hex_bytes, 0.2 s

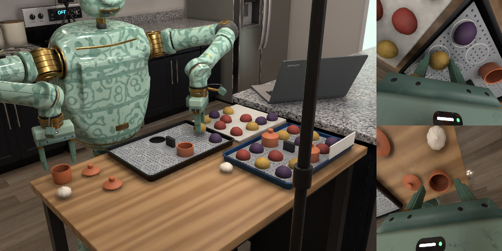R -408 531 1007, 0 100 0, -87 0 -49, 72. L 26 544 1285, 1 100 0, -26 0 -97, 46. Base. Camera 596, -1 39 92, 100 3 0

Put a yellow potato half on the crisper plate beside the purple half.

80180C8B180080080058680A7FB8698097F47F29B7800800800
